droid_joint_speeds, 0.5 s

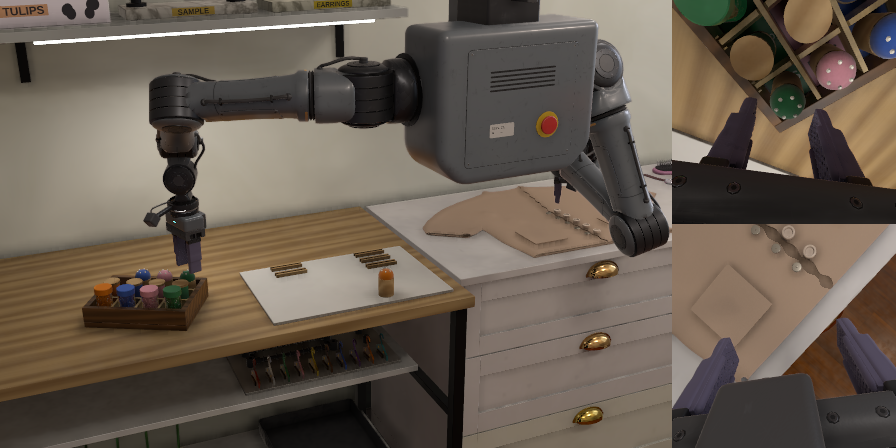R joints -23 12 14 135 62 -90 -28, 307 -470 149, 36 -31 -88, -64 -77 0, 94. L joints 90 69 -118 86 -62 2 34, 439 510 98, 0 0 -100, 96 27 0, 49. Torso joints 487. Camera -1267 833 812, 87 -35 -35, -38 -92 -2

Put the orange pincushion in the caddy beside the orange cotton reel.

[0.00, 0.00, 0.00, 0.00, 0.00, 0.00, 0.00, 0.00, 0.01, 0.05, 0.12, 0.66, -0.15, -0.27, 0.47, 0.47, 0.001]
